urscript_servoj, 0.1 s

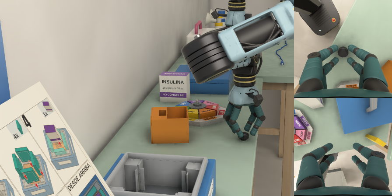R joints 100 36 -104 82 -82 82 -60, 551 -182 182, 4 0 -100, 26 -96 1, 46, tips 19 -31 131, 19 31 131, -19 31 131, -19 -31 131. L joints 59 57 -91 133 -122 83 137, 304 161 31, 0 0 -100, 53 85 0, 22, tips 19 19 132, 19 -19 131, -19 -19 131, -19 19 131. Torso joints 770. Base. Camera -383 1301 545, 65 -70 -30, -74 -67 -4
servoj([1.7496, 0.6307, -1.8139, 1.4389, -1.4385, 1.4251, -1.0531]) # right
rq_move(149) # right
set_thumb([0.019, -0.031, 0.131]) # right
set_index([0.019, 0.031, 0.131]) # right
set_middle([-0.019, 0.031, 0.131]) # right
set_ring([-0.019, -0.031, 0.131]) # right
servoj([1.0212, 0.9865, -1.5864, 2.3230, -2.1223, 1.4416, 2.3861]) # left
rq_move(204) # left
set_thumb([0.019, 0.019, 0.132]) # left
set_index([0.019, -0.019, 0.131]) # left
set_middle([-0.019, -0.019, 0.131]) # left
set_ring([-0.019, 0.019, 0.131]) # left
set_torso([0.770])
set_base([0.000, 0.000, 0.0000])

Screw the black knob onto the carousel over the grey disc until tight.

set_thumb([0.019, -0.032, 0.131]) # right
set_index([0.019, 0.032, 0.131]) # right
set_ring([-0.019, -0.032, 0.131]) # right
servoj([1.0004, 0.9796, -1.6047, 2.2989, -2.1570, 1.4155, 2.3825]) # left
rq_move(223) # left
set_thumb([0.019, 0.014, 0.130]) # left
set_index([0.019, -0.012, 0.129]) # left
set_middle([-0.019, -0.012, 0.129]) # left
set_ring([-0.019, 0.012, 0.129]) # left
set_base([0.000, 0.000, 0.0001])
